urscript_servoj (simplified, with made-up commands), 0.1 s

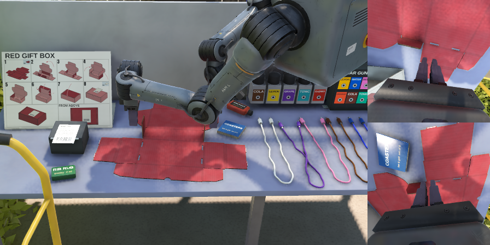R joints 72 -4 -108 88 -73 -17 138, 333 73 99, 0 0 -100, -69 73 0, 12. L joints 28 -2 21 69 -68 -102 93, 548 273 98, 0 0 -100, -69 73 0, 12. Torso joints 561. Base. Camera -512 1124 997, 57 -60 -56, -72 -70 2
right: servoj([1.2557, -0.0662, -1.8802, 1.5317, -1.2675, -0.3031, 2.4127])
right: rq_move(224)
left: servoj([0.4870, -0.0309, 0.3738, 1.2027, -1.1899, -1.7845, 1.6186])
left: rq_move(222)
set_torso([0.561])
set_base([0.000, 0.000, 0.0000])

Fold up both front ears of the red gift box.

right: servoj([1.2568, -0.0643, -1.8812, 1.5349, -1.2696, -0.3042, 2.4141])
left: servoj([0.4870, -0.0312, 0.3718, 1.2014, -1.1887, -1.7803, 1.6205])
set_base([-0.028, 0.033, 0.0723])
